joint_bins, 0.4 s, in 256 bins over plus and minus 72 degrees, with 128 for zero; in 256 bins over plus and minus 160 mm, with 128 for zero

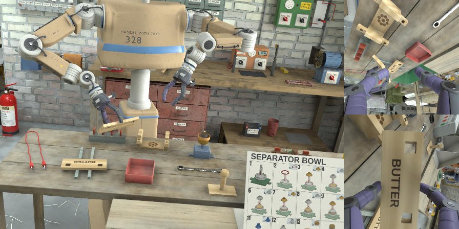R joints 49 58 -110 126 15 -37 67, 334 -168 152, 56 49 -67, 62 29 73, 63, tips 0 -42 146, 0 38 146. L joints 83 33 -92 126 -57 -22 19, 341 59 259, 22 -50 -83, 91 42 -1, 46, tips 0 32 146, 0 -31 146. Torso joints 664. Base. Camera 1776 -401 812, -88 29 -38, 28 96 9

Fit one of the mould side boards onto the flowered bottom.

100 89 130 105 190 148 41 99 128 128 128 128 128 128 125 126 127 125 130 126 125 94 128 128 128 128 128 128 129 128 128 128
